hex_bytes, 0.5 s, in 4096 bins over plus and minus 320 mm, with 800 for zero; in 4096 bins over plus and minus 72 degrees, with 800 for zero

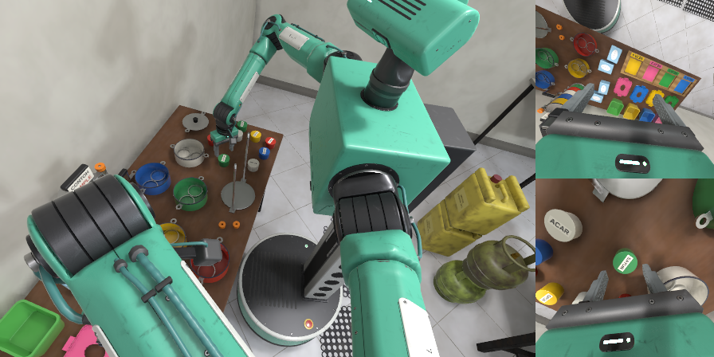R -75 903 856, 0 100 0, -80 -1 -60, 64. L -117 434 110, -1 100 -1, -6 -1 -100, 110. Base. Camera 1747, 11 78 62, 99 -13 0

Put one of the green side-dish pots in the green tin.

80680489E80280780069E800800800800800800000800800800
